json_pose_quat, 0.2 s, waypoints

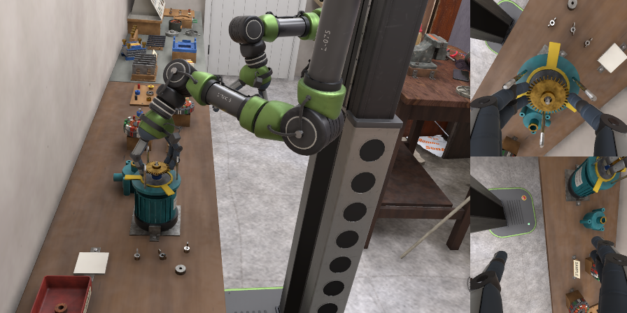R 151 -162 1040, 28 11 -95, 96 -4 28, 126, tips 0 -75 146, 12 74 147, -12 74 147. L 389 19 974, 0 0 -100, 87 50 0, 57, tips 0 37 145, 12 -37 146, -12 -37 146. Base. Camera 388 1026 1607, -17 -85 -51, -99 14 9
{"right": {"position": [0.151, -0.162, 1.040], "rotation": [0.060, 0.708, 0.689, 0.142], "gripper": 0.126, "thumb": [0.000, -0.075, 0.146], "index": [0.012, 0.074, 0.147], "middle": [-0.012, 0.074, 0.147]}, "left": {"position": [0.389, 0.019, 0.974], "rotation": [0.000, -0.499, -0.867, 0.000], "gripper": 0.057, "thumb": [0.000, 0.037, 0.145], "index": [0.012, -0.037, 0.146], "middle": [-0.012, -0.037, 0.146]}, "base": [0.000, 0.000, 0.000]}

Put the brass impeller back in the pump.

{"left": {"position": [0.389, 0.019, 0.973], "rotation": [0.001, -0.497, -0.868, 0.000], "gripper": 0.067, "thumb": [0.000, 0.041, 0.145], "index": [0.012, -0.043, 0.146], "middle": [-0.012, -0.042, 0.146]}}
